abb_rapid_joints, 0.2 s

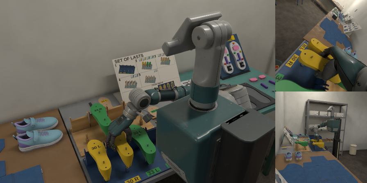R joints 59 29 -73 121 65 -68 4, 368 100 123, -2 -1 -100, 15 99 -1, 49, tips 15 13 124, 23 76 126, 6 78 125, -10 43 56, -22 42 51. Torso joints 714. Base. Camera -324 462 880, 71 -46 -53, -56 -83 -3
MoveAbsJ [58.6,28.8,-73.1,121.4,64.7,-67.8,4.4], vmax, fine, tool0;
g_MoveTo 49.0;
Set_thumb [14.7,13.1,124.5];
Set_index [23.0,75.8,125.5];
Set_middle [6.1,78.5,124.9];
Set_ring [-10.0,43.2,55.6];
Set_little [-21.9,41.7,50.7];
Set_torso [713.6];
Set_base [0.0,0.0,0.0];

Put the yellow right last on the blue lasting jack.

MoveAbsJ [58.2,28.7,-73.4,121.2,64.2,-67.5,4.2], vmax, fine, tool0;
g_MoveTo 34.6;
Set_thumb [18.5,54.1,112.4];
Set_index [21.0,53.7,120.3];
Set_middle [5.2,58.4,118.9];
Set_ring [-10.2,43.5,55.5];
Set_little [-21.3,41.3,51.6];
Set_base [0.0,-0.1,0.0];
